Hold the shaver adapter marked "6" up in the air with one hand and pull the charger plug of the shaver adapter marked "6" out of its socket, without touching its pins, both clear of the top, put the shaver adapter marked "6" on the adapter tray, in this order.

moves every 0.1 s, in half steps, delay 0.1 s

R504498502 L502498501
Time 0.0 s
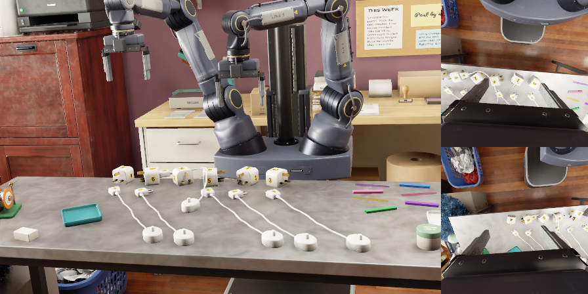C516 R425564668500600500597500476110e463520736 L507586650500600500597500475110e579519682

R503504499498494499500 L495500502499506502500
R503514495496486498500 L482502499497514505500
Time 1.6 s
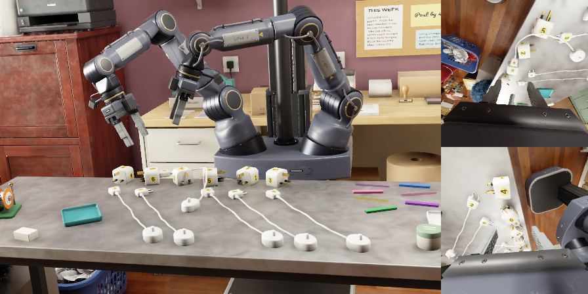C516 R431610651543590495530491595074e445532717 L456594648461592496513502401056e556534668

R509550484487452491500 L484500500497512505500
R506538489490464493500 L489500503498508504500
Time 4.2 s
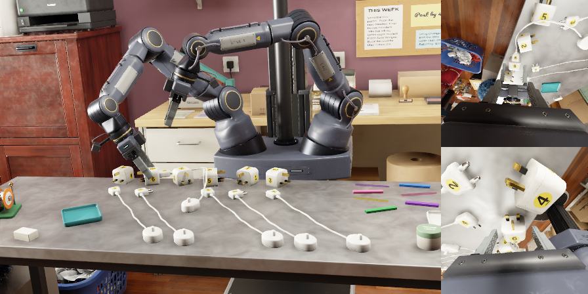C516 R439633648550586504494500600074e437542708 L453594648458591498506500400056e555535667

R509508500
hold
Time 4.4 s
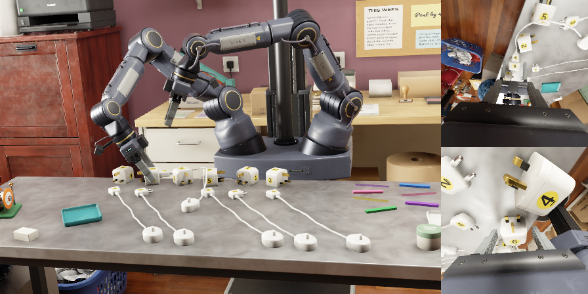C516 R440634648550587503494500600074e436542708 L453594648458591498506500400056e555535667

R502498501
R504498502500500500460
R504498502500500500460
R502498501499500502460
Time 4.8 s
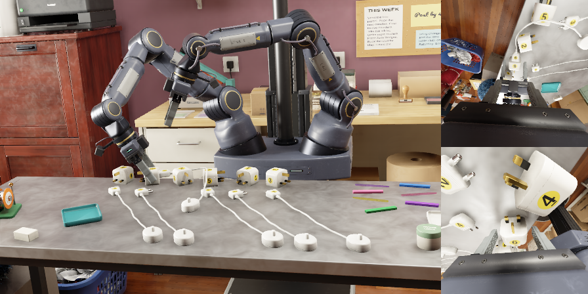C516 R440634648550587503494500600074e436542708 L453594648458591498506500400056e555535667

hold
R502498501500500500460
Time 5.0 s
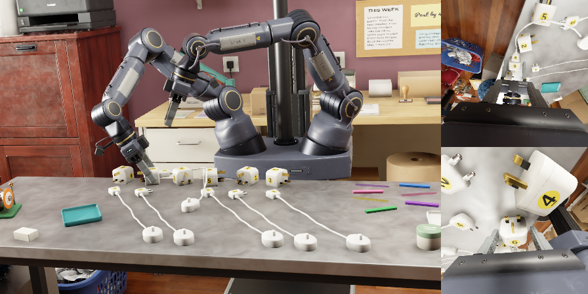C516 R440634647549587503494500600053e437542708 L453594648458591498506500400056e555535667

R502498501500500500460
R502498501500500500490
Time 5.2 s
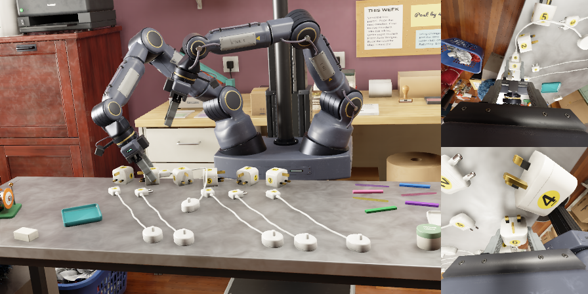C516 R440634647550587503494500600049e437542708 L453594648458591498506500400056e555535667

R502498501500500500490
R502498501500500500490
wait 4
R502484501
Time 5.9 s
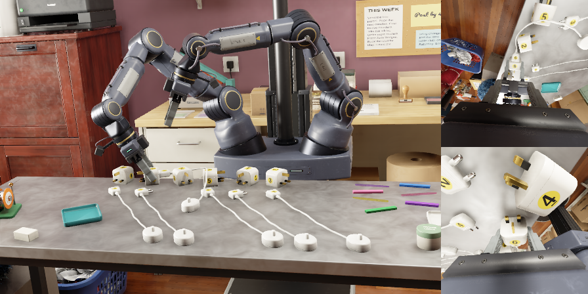C516 R440634647550587503494500600049e436542708 L453594648458591498506500400056e555535667

R502468501
R503442504
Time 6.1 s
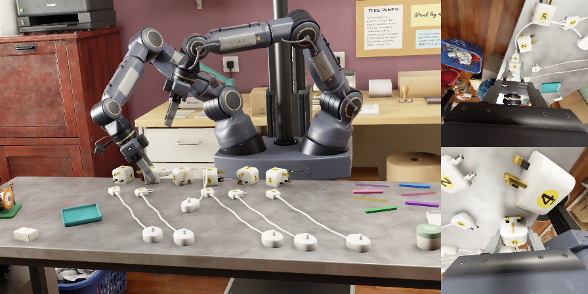C516 R440631647550587503494500600049e437541708 L453594648458591498506500400056e555535667

R503422504
R501408503
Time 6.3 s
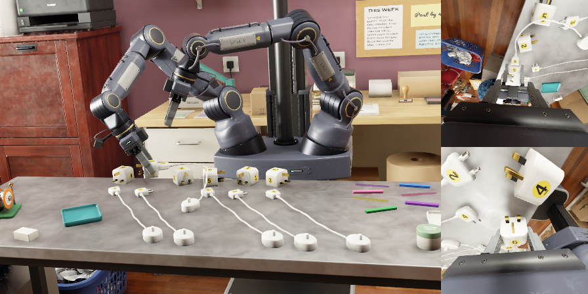C516 R440624648549587503494500600049e439538711 L453594648458591498506500400056e555535667

R501414503
R501432503 L502498501
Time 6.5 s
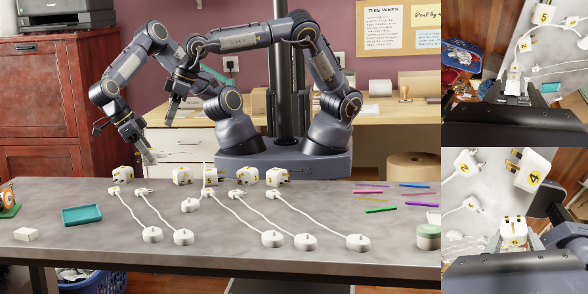C516 R440615648549587503494500600049e442535713 L453594648458591498506500400056e555535667

R502456501
R502478501
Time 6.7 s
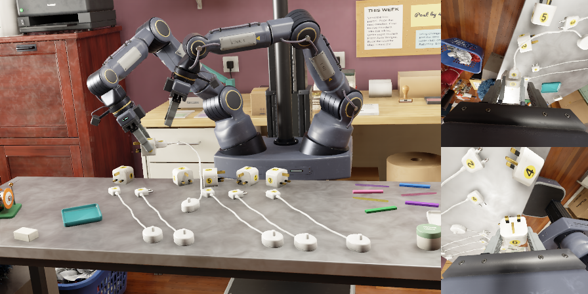C516 R440610648549587503494500600049e443534714 L453594648458591498506500400056e555535667

R502490501
hold
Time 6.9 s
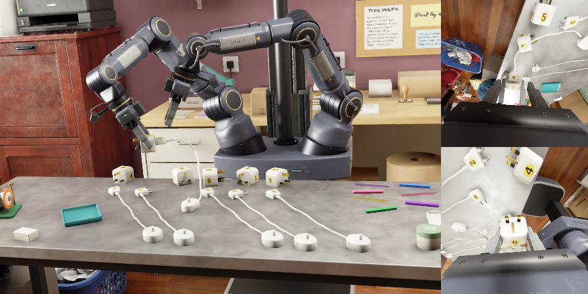C516 R440609648550587503494500600049e443534714 L453594648458591498506500400056e554535667

hold
L499504502
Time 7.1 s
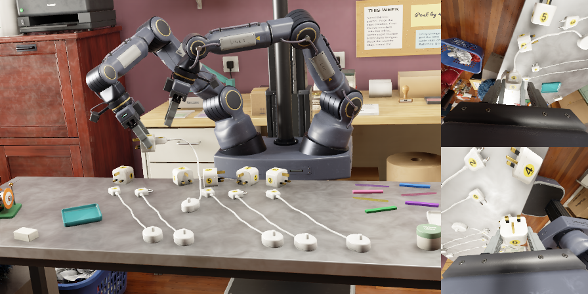C516 R440609648550587503494500600049e443534714 L453594648458591498506500400056e554535667

L495514502
L487530502
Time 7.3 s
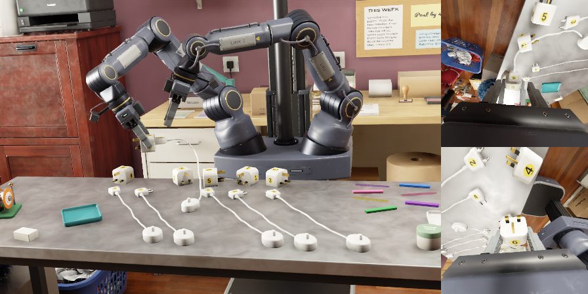C516 R440609648550587503494500600049e443534714 L452595648458591498506500400056e554536667

L484540500
L481544501
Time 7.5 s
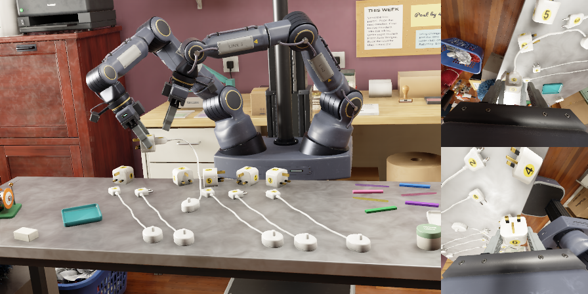C516 R440609648550587503494500600049e443534714 L450600648458591498506500400056e552537666

L481542501
R504498502 L486534501
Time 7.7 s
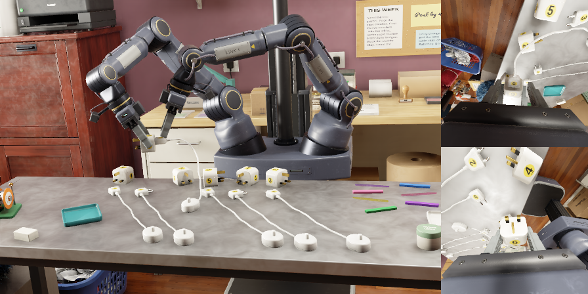C516 R440609648550587503494500600049e443534714 L448604648458591498506500400056e549539666

L491522500
L497510501
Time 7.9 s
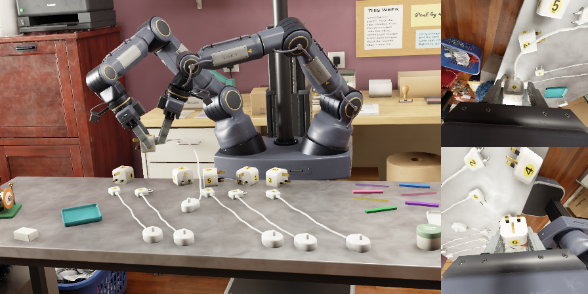C516 R440609648550587503494500600049e443534714 L447607648458591498506500400056e548541665

hold
hold
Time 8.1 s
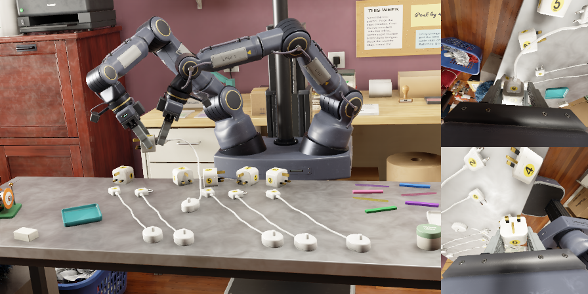C516 R440609648550587503494500600049e443534714 L447608648458591498506500400056e547541665

L504496502500500500460
L502496501500500500460
L502498501500500500460
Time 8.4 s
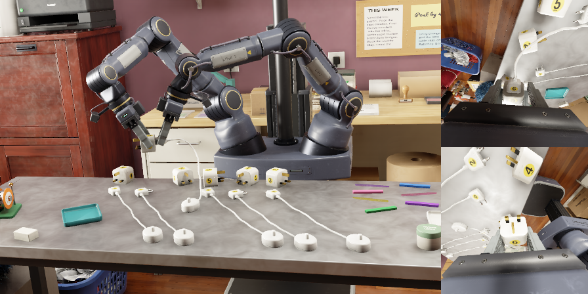C516 R440609648550587503494500600049e443534714 L447607648458591498506500400056e548541665

hold
L504498502499500502460
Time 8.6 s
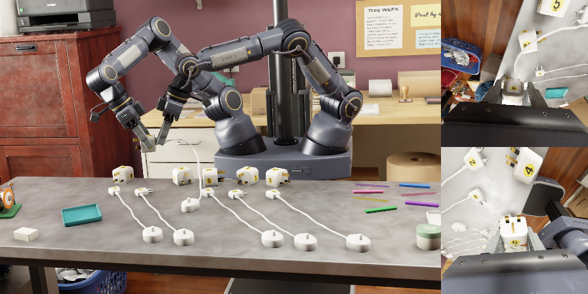C516 R440609648550587503494500600049e443534714 L447608648458591498506500400042e547541665

L504498502499500502465
hold
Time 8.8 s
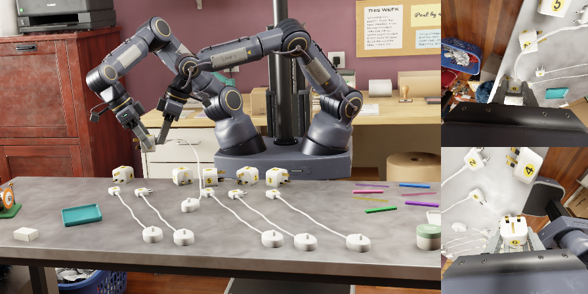C516 R440609648550587503494500600049e443534714 L447608648457590497506500400031e548541665

R502498501500502500500
hold
hold
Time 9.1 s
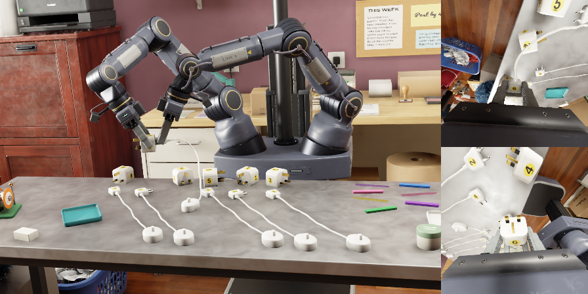C516 R440609648550587503494500600049e443534714 L447608648457590498506500400031e548541665

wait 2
L506498501
L512498502
L521498502
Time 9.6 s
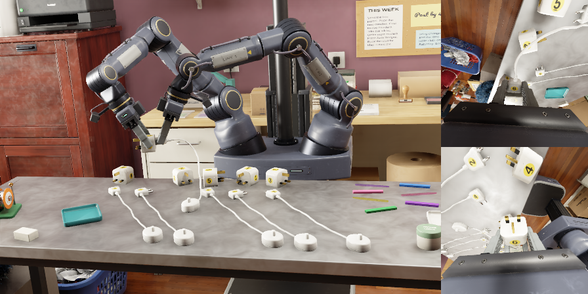C516 R440609648550586503494500600049e443534714 L447608648457590498506500400031e548540665

L530498503
L538498505
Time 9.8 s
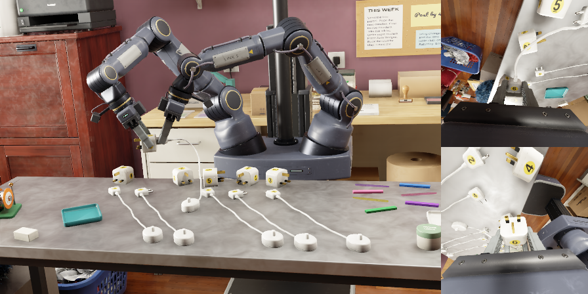C516 R441609648551586503494500600049e443534714 L448608648456590497506500400031e550539665

L541498504
L537498504499500497500
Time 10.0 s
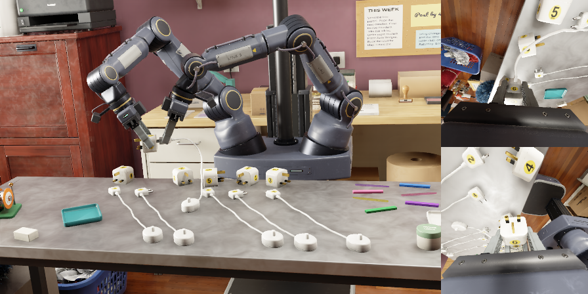C516 R440609648550587503495500600049e443534714 L452608649457590497506500400031e554537665

L532498504
L523498503
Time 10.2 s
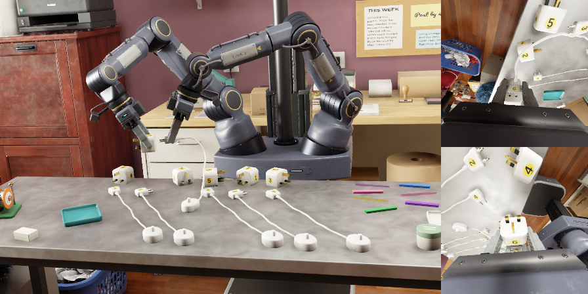C516 R440609648550587503494500600049e443534714 L455608649458591497506500400031e556535665

L517498502
hold
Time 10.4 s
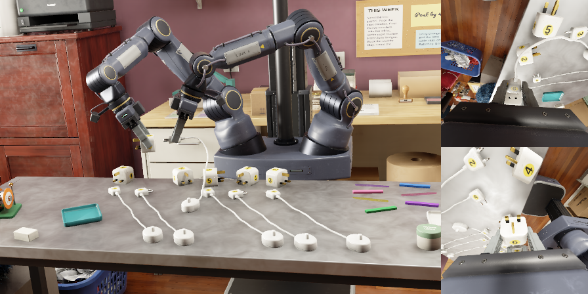C516 R440609648550587503494500600049e443534714 L457607649458591497506500400031e557535665

hold
hold
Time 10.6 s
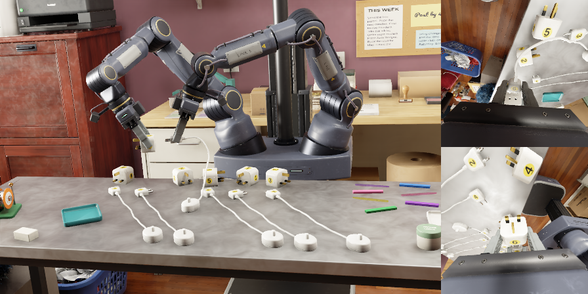C516 R440609648550587503494500600049e443534714 L458607649458591497506500400031e557535665

R497498494500506500500 L496502500
R492498482500514500500 L488508501500498500500
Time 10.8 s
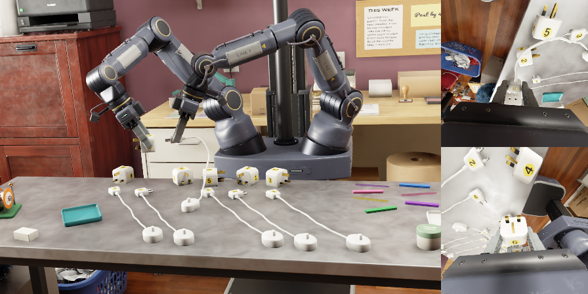C516 R439609647550587502496500600049e443534714 L457608649458591497506500400031e557535665

R482500465500528500500 L475516500500496500500
R475502450499540502500 L463522501499492502500
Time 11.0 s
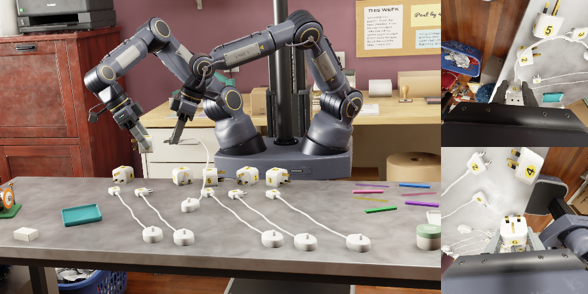C516 R438609644550587498504500600049e442535712 L455609649458591497508500400031e554536665

R465504434499552502500 L452532501499492502500
R461504425498560499500 L447538501500492500500
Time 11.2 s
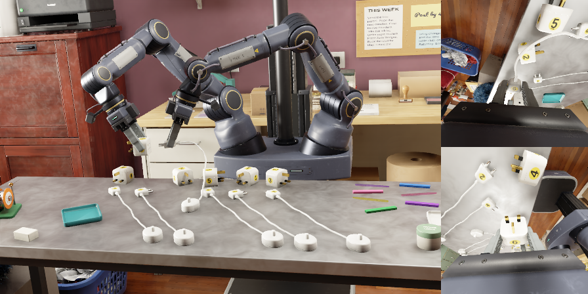C516 R434610637548587489522500598049e441537710 L450613649458591495511500401031e549539666

R458502423498562499500 L454546500500492500500
R456502422499564502500 L466554500499492502500
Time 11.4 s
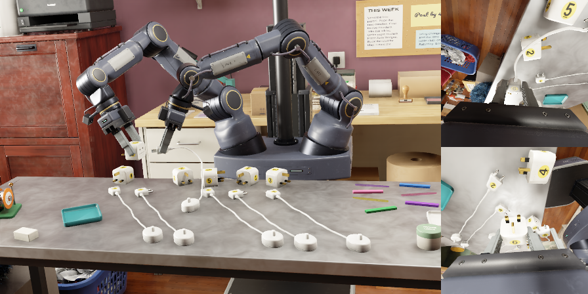C516 R429610629546586479543500590049e440539708 L445617649459591494513500401031e544543666

R458502423499562502500 L482560499499496502500
R458502423499562502500 L493564501
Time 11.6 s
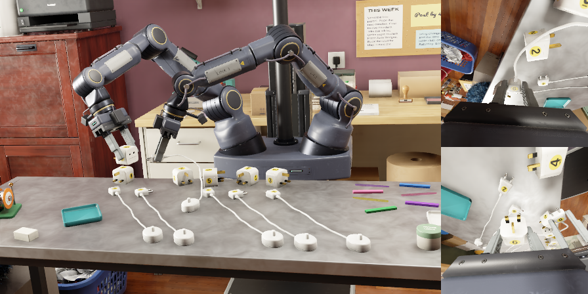C516 R425611621539587469562500579049e440540705 L442624649458591493515500401031e540546666

R455504423499564502500 L500560500
R454504425499564502500 L502550501
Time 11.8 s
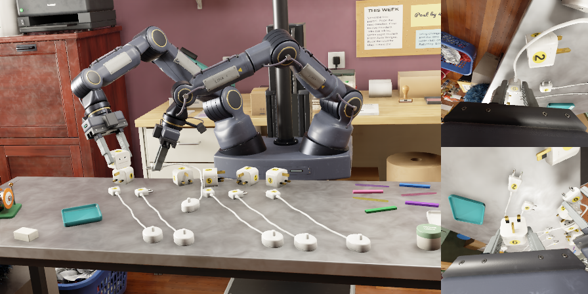C516 R420611613531587462578500563049e441541701 L442631649458591493515500401031e539549666

R453502427497562501500 L502536501
R452502424497562501500 L501528503
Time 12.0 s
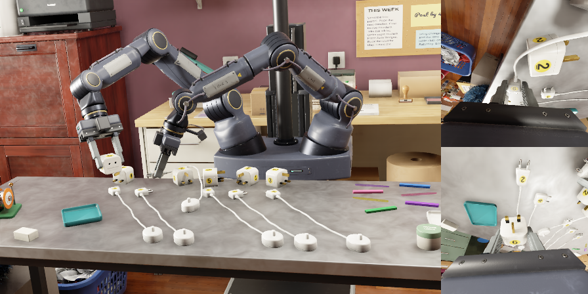C516 R415612605522587455590500544049e441543697 L442635649458591494515500401031e537551665

R454506430499560502500 L502516501
R458512434500554500500 L504508502
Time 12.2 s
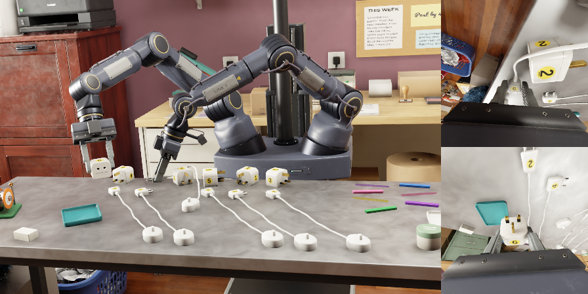C516 R410613598512587451597500524049e443545692 L442637649458591493515500401031e537551665

R462524441500544500500 L504502502
R468536449499532502500 L502500501
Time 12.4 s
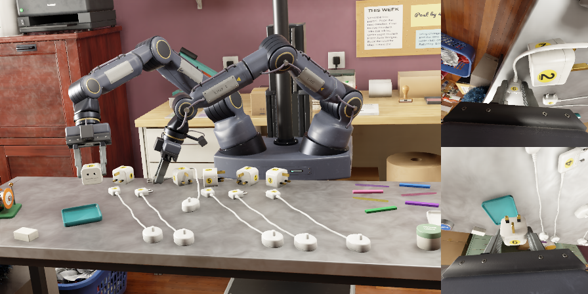C516 R405615591504587450600499507049e444550686 L442637649458591493515500401031e537551665

R476550460499518502500
R482556470499508502500
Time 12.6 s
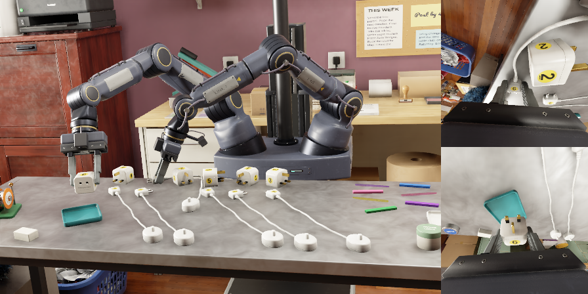C516 R403620587500587450600500500049e444555682 L442637648458591493515500401031e537551665

R486556479
R491546486
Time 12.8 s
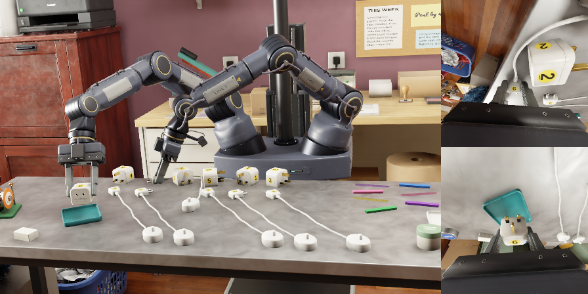C516 R401626584499587450600500499049e443560679 L442637648458591494515500401031e537551665

R497534494
R501524498
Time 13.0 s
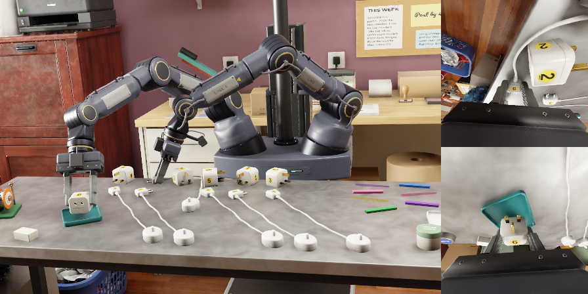C516 R400631583499587450600500499049e442563677 L442637648458591494515500401031e537551665

R503514499
R504508502
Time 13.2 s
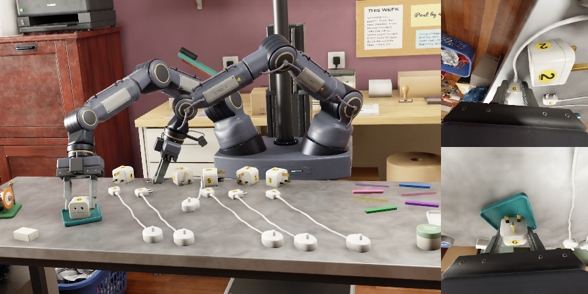C516 R400633583499587450600500499049e442563677 L442637648458591494515500401031e537551665

hold
hold
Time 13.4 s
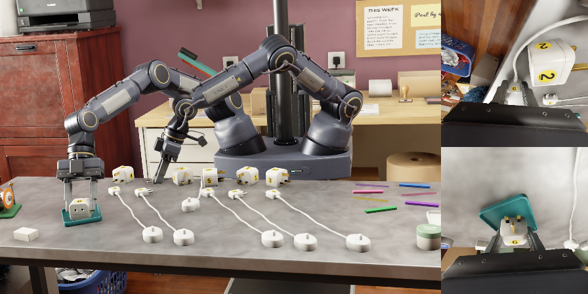C516 R400633583499586450600500499049e442563677 L442637648458591493515500401031e537551665

hold
R502500501500500500517 L502500501500500500517
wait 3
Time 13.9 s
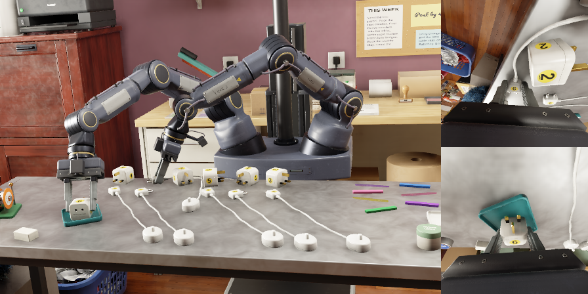C516 R400633583499587450600500499049e442564677 L442637648458590494515500401031e537552665

hold
hold
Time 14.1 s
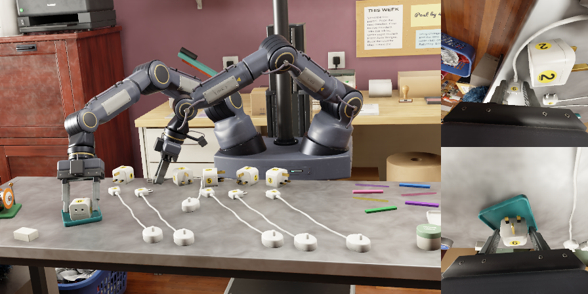C516 R400633583499587450600500499066e442564677 L442637649458591494515500401048e537552665

R504494502 L502496501
R502488501 L502490501
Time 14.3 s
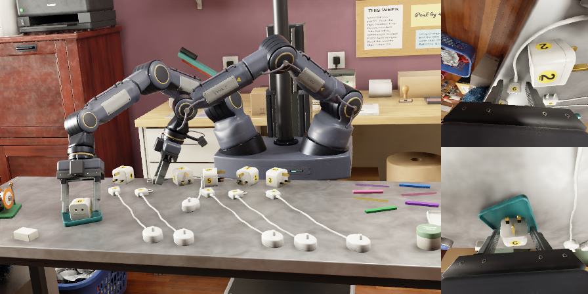C516 R400633583499587450600500499066e442564677 L442637649458591494515500401048e537552665

R501476503 L502478501
R503458504 L504460502
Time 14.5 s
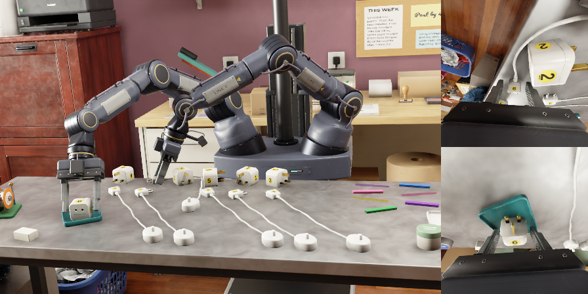C516 R400632583499587450600500499066e442563677 L442637648458591494515500401048e537551665

R503442506 L505442503
R503430511 L512430504
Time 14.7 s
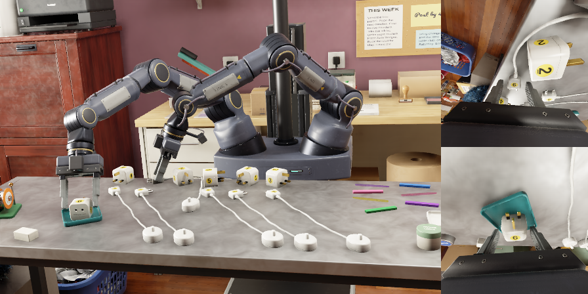C516 R400628583499586450600500499066e443561678 L442632648458591493515500401048e539549666

R502424517 L520424506
R503420524 L527420505
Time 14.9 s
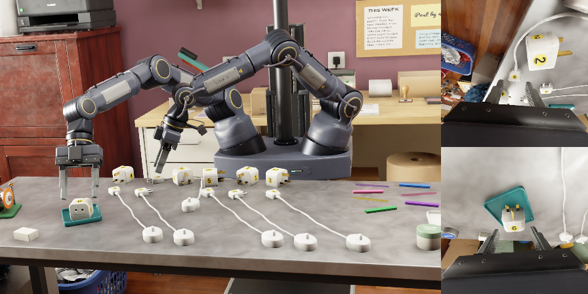C516 R400621584499586450600500499066e443557680 L443625649458590493515500401048e542545667

R504424527 L527424505
R504442522 L520442504
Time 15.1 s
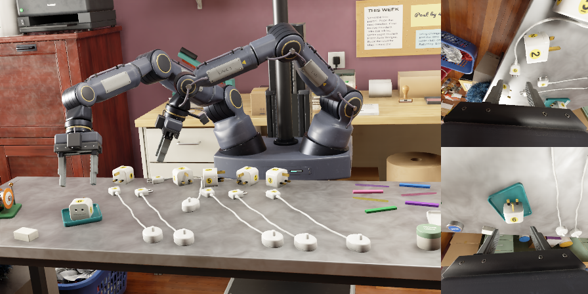C516 R400612587499586450600500499066e444553682 L446617649458590493515500401048e545541668

R503460515 L514460503
R502480508 L508480502
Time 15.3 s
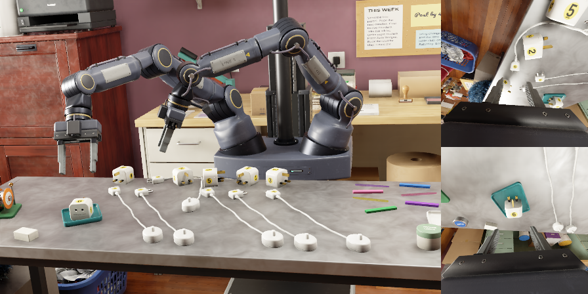C516 R401607589499586450600500499066e445551684 L447611650458590493515500401048e547539668

hold
hold
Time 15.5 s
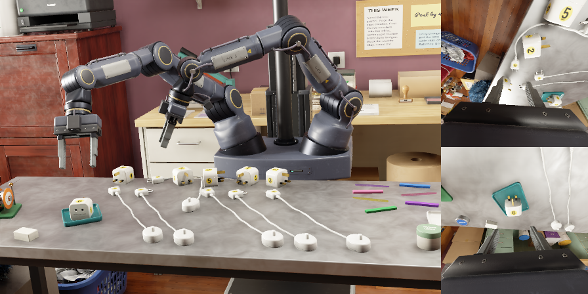C516 R400605589499586450600500499066e445551684 L448610650458591493515500401048e548539668

hold
hold
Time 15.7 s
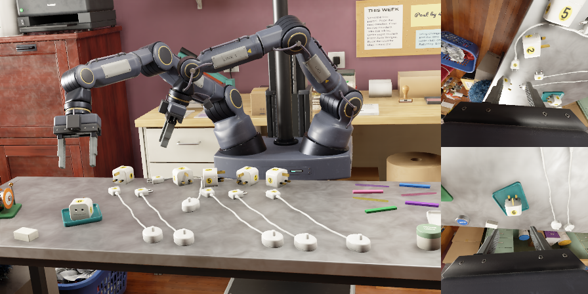C516 R400606589499586450600500499066e445551684 L448610650458591494515500401048e548539668

hold
hold
